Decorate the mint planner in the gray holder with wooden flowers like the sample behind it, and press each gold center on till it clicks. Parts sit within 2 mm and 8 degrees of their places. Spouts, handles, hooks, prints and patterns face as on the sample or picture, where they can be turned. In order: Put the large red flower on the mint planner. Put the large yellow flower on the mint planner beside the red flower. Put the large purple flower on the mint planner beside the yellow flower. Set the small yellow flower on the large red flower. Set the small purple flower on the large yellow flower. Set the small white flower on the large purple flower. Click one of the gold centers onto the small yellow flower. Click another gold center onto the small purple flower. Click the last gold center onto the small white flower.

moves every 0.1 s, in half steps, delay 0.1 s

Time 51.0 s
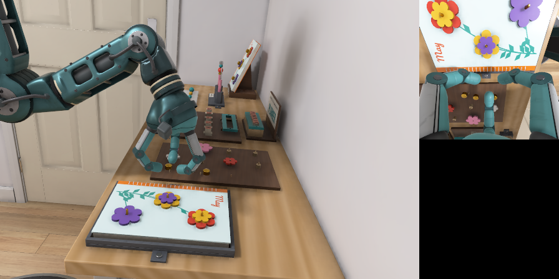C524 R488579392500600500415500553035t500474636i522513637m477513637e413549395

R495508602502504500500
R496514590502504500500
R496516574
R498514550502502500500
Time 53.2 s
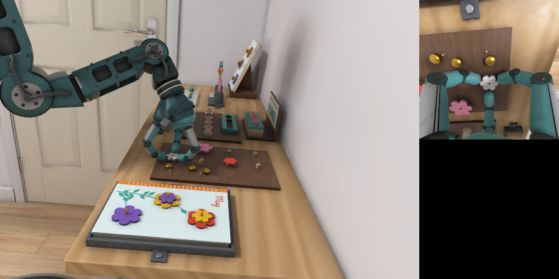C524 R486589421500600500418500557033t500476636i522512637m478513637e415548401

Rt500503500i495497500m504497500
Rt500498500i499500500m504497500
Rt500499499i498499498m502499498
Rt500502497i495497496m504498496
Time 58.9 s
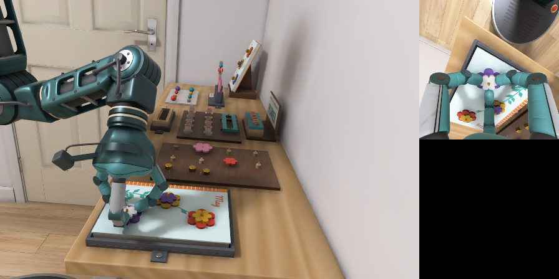C524 R473587360500600500501500600025t500478636i518510637m482510636e412549391

R500496502t500497500i503502500m497502500
R500492502t500497500i504502500m496502500
R500482500
R500472498
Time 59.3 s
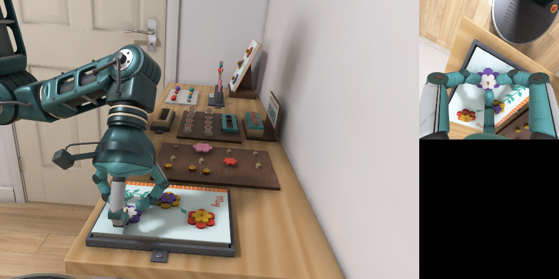C524 R473586361500600500501500600030t500476636i520511637m480511636e412549391

R502472502500496500500
R507484511500490500500
R514492519500484500500
R520494528500476500500
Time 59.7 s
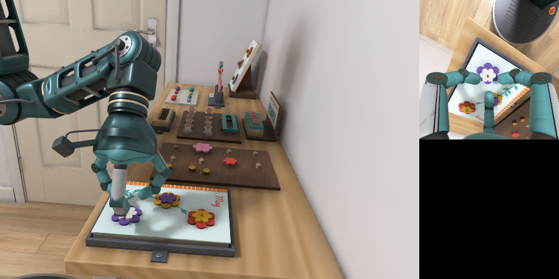C524 R474581361500600500497500600034t500475636i522513637m478513636e413548391

R523494534500470500500
R527494536500466500500
R527494538500464500500
R527496538500464500500
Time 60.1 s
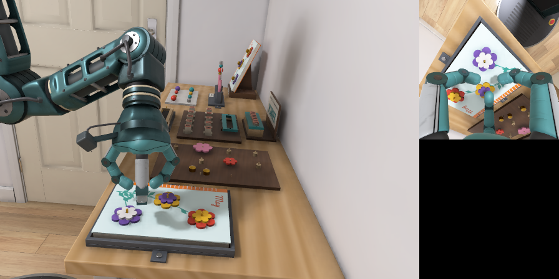C524 R479580368500600500476500597034t500475636i522513637m478513636e414548392

R527496538502464500500
R527498538502464500500
R527500538500464498500
R529500539500464498500
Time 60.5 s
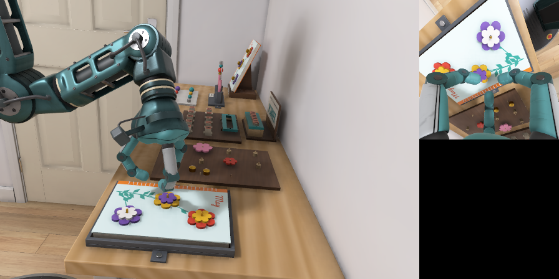C524 R484579377499600500450500587034t500475636i522513637m478513636e416548393

R529500539500464500500
R527500540500464500500
R527500540502464500500
R527500538502466498500
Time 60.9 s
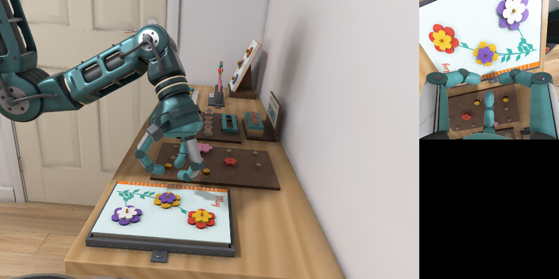C524 R491579385499600499429500570034t500475636i522513637m478513636e418548395

R527500538500466498500
R527500538500464500500
R527502538502464500500
R527506538502464500500
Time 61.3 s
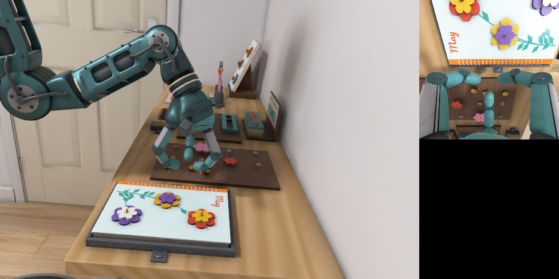C524 R497579394500600499412500548034t500475636i522513637m478513636e421547396

R529508539500464500500
R527510538500466498500
R525512536502468498500
R521510532502470500500
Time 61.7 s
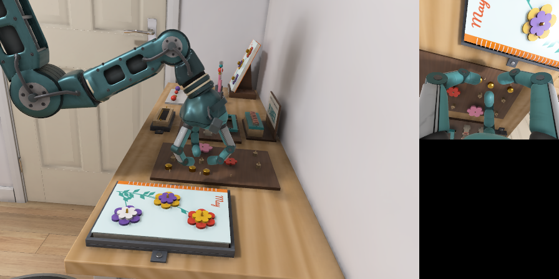C524 R503581403500600499403500523034t500475636i522513637m478513636e424546397

R516508523500478500500
R511506513500486500500
R505504506
R502502502
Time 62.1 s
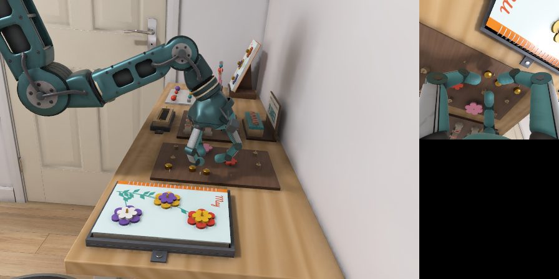C524 R506583408499600500400499506034t500475636i522513637m478513636e427545398

hold
R500498500500500498500
hold
hold
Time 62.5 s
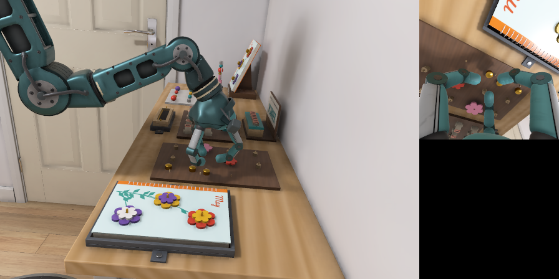C524 R507583408500600500400500505034t500475636i522513637m478513636e427545398

hold
R500512500t500501500i499499500m501499500
R500524500t500503499i497498498m503498498
R498528500t500503500i498499500m502499500
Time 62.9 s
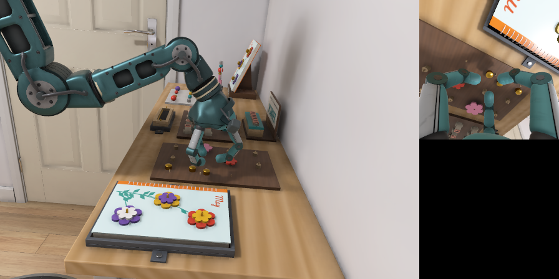C524 R507584408500600500400500505034t500475636i522513637m478513636e427545398

R498526500t500501500i499499500
R500522500t500502499i497498499m503498499
R500516500t500499500i499500500m500500501
R500508500t500501500i497498499m503499499
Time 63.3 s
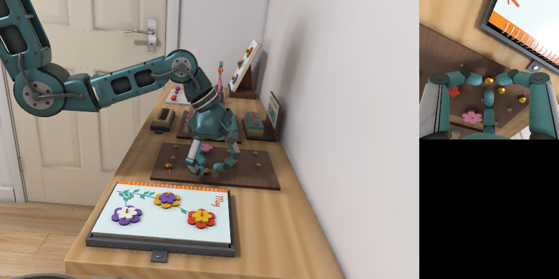C524 R507590408500600500400500505029t500477636i520511636m480511636e425546398

Rt500501501i500500501m500500501
Rt500501500i498499500m502499499
Rt500501501i501500501m500500501
Rt500502500i498499500m502499500
Rt500505500i496498500m504498500
